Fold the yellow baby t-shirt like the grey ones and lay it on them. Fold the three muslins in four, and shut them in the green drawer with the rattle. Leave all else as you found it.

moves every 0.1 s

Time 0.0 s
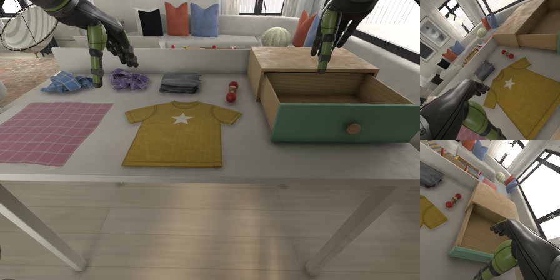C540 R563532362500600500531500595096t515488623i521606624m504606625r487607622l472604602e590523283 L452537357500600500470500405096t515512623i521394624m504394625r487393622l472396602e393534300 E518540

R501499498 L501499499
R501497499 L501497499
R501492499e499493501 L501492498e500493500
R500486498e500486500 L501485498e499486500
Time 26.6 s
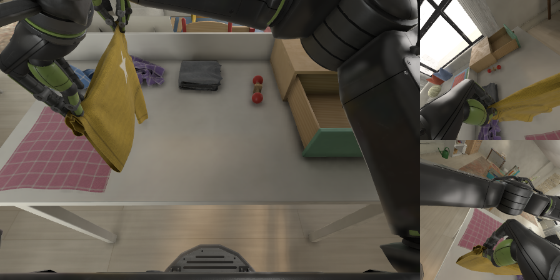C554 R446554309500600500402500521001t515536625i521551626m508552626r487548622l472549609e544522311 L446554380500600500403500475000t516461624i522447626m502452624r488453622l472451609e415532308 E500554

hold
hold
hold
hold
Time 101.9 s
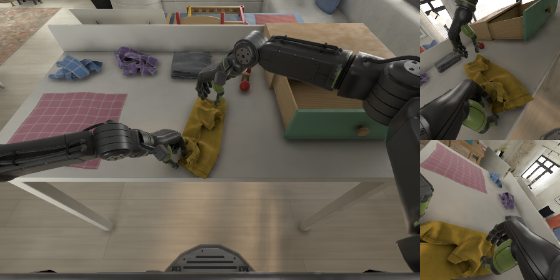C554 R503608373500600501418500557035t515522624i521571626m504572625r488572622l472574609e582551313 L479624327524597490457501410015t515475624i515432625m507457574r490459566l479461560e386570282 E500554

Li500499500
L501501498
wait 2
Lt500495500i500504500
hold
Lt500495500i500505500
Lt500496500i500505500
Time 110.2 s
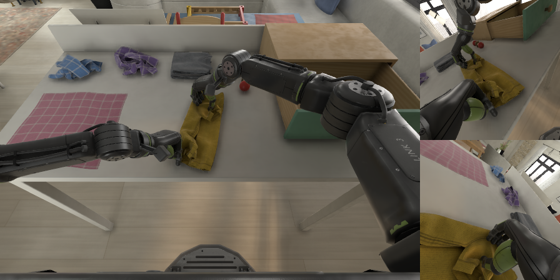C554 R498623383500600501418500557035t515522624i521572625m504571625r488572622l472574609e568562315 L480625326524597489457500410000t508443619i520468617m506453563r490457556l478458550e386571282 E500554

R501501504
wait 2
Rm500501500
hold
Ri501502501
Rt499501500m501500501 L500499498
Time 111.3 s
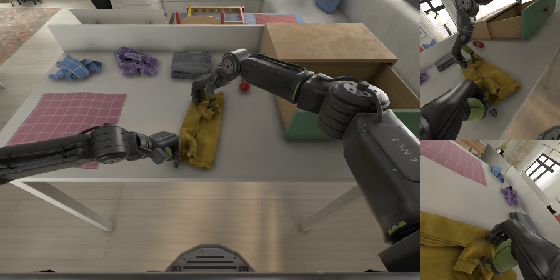C554 R498623384500600501418499557035t515522624i521572626m504572626r488572622l472574609e567562315 L478624325524597489457500410000t508443619i520468617m506453563r490457556l478458550e385570280 E500554

L498497493
L498497494
L497497494t512474481i505518485
Rm500500499 L497498493t511481487i504512492m500500499r500499498l500499499
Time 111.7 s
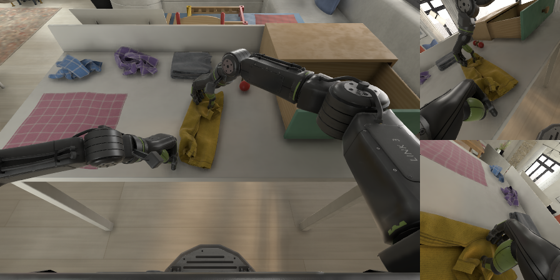C554 R498623384500600501418499557035t515522624i521572626m504572626r488572622l472574609e567562315 L477623322524597489457501410000t508443618i520468617m506453563r490457556l478458550e383569278 E500554

Rt500499500 L498498494t509489492i502505497m500499498l500499498
L499498495t506517506i498480509m500500498
Rm499501500 L499498497t505514505i499484507m500503503r500501503l501502503
Ri499502500 Lt505512505i500486506m500503506r500502506l501502505
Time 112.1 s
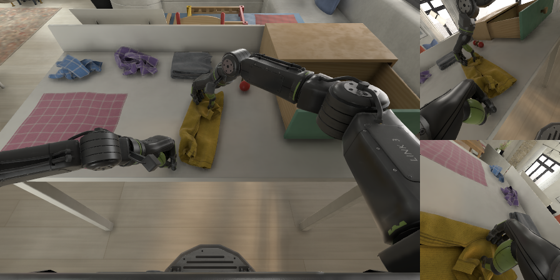C554 R498623384500600501418499557036t515522624i521572626m504572625r488572622l472574609e567562315 L476623320524597489457500410000t508450619i519458623m506454563r490457556l478459551e382569277 E500554

Lt505506503i501492503m500503507r500502506l501502506
Lr500501504
Ri500502500m500500501 Lt504505502
Li501494502m500500501r500500501
Lm500500501r500500501
Lt503504501
Rm501500500
Li501494502r500500499
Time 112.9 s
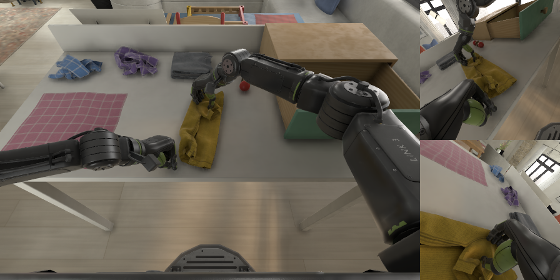C554 R498623384500600501418499557036t515522624i521572625m504572625r488572622l472574609e567562315 L476623320524597489457500410000t509452620i520457623m506456569r490459561l479460555e382569276 E500554

Rt500501500 Lm500500499
Ri501502500 L502499499
Lt502504501
L502499499
Ri500501501 Li502493503l500500499
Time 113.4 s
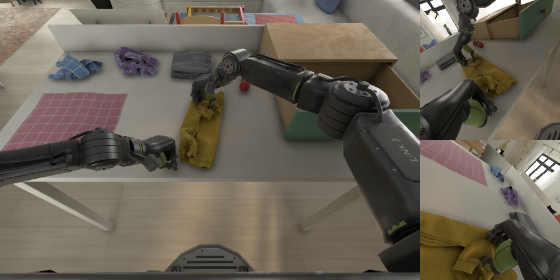C554 R498623384500600501418499557035t515522624i521572625m504572625r488572622l472574609e567562315 L476623320524597489457500410000t509453619i520457623m506456568r490459561l479460555e382569277 E500554

Rt500500499
hold
hold
Rt500500501m499500500 L499492501501503501500t502493497i501508497l501500501
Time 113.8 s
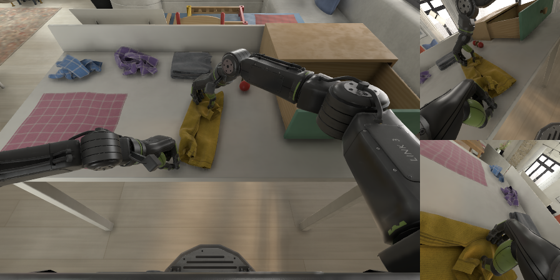C554 R498623384500600501418499557035t515522624i521572626m504572625r488572622l472574609e567562315 L476623320524597489456500410000t510455620i522451625m506456568r490459561l478460555e382569277 E500554

L498484502503506502500t501497499i500505498m500500501r500500501
Rt500500501 L497476504504510503500t501511502i498491502m500500503r500500502l501501502
L496473505505514503500t500524504i496476504m500500505r500502503l500501504
L494475507505515503500t501524503i497474503m500500505r500501503
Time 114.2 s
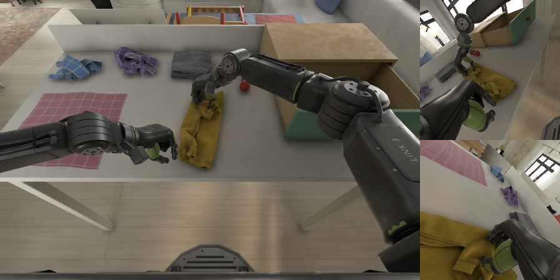C554 R498623384500600501418499557035t515522625i521572626m504572625r488572622l472574609e567562315 L474614322519598491444503417000t511464622i522444627m506457571r490460563l479461557e381563277 E500554

Ri499502500 L494481508504515504500t501514501i497485500l500500502
L494486509504515504500i498495499r500500502l500500501
L494489510503516503500t502501501i498500499
Rm501500500 L494490511503516503500r500500501
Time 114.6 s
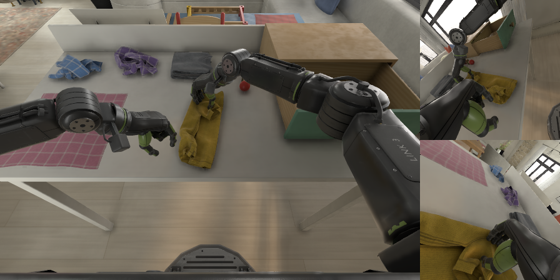C554 R498623384500600501418499557035t515522625i520572625m504572625r488572622l472574609e567562315 L471607327511599493424504435020t513478623i518429626m506456574r490460566l478461560e380558278 E500554

Ri500501500 L494491511503516503500t501499501i498500500e503492506
L494492512503516503500t501499500i498500499e503491507
Rt500500499 L494493513503516503500t501499500i498501499e504494508
Ri501501500 L494494513503516503500e506501509
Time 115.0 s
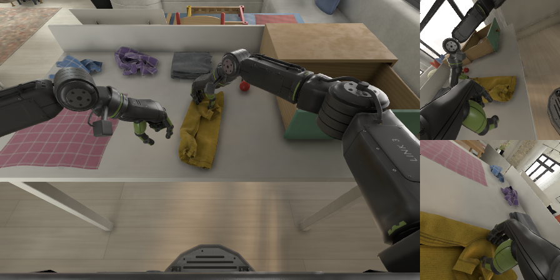C554 R498623384500600501418499557035t515522624i521572625m504572625r488572622l472574609e567563315 L468604332506600496411503455019t514477624i516430626m506456575r490460566l478461560e381555280 E500554

L493494514503516503500e506501509
L493496515503516503500
L493496515503515503500
Rt500502500i499500500m500499500r500495500l500495500 L495497512503513502500i499500500
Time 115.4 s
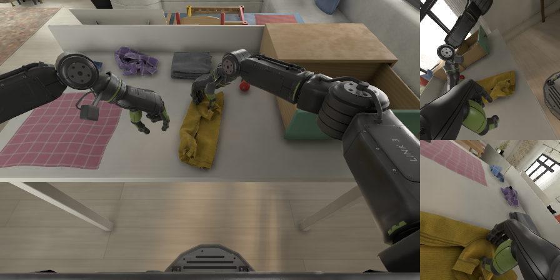C554 R498623384500600501418499557035t515522624i521572625m504572625r488572622l472574609e567563315 L464603339501600499403501476018t514477624i516430625m506456575r490460566l478461560e384556284 E500554

Rt500507500i499497500m500498500 L497498509502509502500t501499500
Rt501511498i500495499m500497499 L499499504501505501500
Rm500497499r500497500l500498500 Lt501499501
Rt500503500i500497500r500497500l500497500
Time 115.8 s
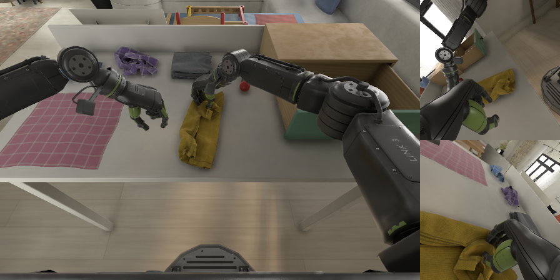C554 R498624384500600501418500557022t516531622i521567624m504569624r488567622l472569609e567563315 L463603341501600500401501483018t515476624i515430625m506456574r490460566l478461560e386556286 E500554

Rt499498501i500500501m500499500
Rt499497501r500498500
Rm500498501r500498500l500498500
Rt500498500
hold
Rt500498501r500499500l500499500 Lt509496500i500495501m500500502
Lt535479494i499472499m499494526r500502510l500500502
